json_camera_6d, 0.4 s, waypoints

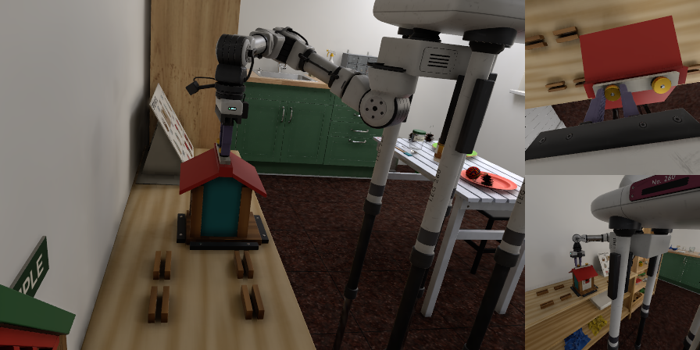R -91 -65 953, -12 93 34, -22 -36 91, 27. Base. Camera 528, 11 -93 -35
{"arm": {"position": [-0.091, -0.065, 0.953], "rotation": [-0.968, -0.034, -0.247, -0.218, -0.359, 0.907], "gripper": 0.027}, "base": [0.000, 0.000, 0.000]}

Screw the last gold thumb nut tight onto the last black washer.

{"arm": {"position": [-0.089, -0.064, 0.953], "rotation": [-0.734, -0.312, 0.604, 0.670, -0.181, 0.720], "gripper": 0.000}, "base": [0.000, 0.000, 0.000]}
